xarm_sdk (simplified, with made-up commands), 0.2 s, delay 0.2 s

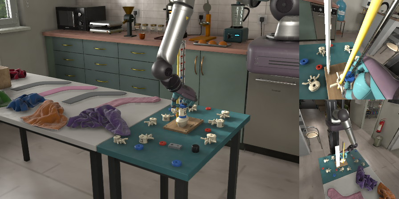R 439 -85 89, 24 -26 -93, -74 -68 0, 16, tips 17 25 106, 17 68 108, 6 45 63, -10 43 56, -22 42 51. Base. Camera -64 1127 561, 45 -83 -32, -88 -47 -1
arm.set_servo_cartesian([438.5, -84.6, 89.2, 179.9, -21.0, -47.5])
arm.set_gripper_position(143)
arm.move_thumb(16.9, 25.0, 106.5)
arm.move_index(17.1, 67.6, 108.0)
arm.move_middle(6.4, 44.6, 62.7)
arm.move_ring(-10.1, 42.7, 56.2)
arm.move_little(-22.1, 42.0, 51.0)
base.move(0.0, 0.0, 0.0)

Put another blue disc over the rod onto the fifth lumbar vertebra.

arm.set_servo_cartesian([438.8, -84.7, 81.6, 180.0, -20.9, -47.4])
arm.set_gripper_position(11)
arm.move_thumb(16.8, 27.0, 105.4)
arm.move_index(18.1, 63.2, 106.9)
arm.move_middle(6.4, 44.6, 65.1)
arm.move_ring(-10.0, 42.7, 58.3)
arm.move_little(-21.0, 40.9, 53.1)
base.move(-0.1, 0.0, 0.0)
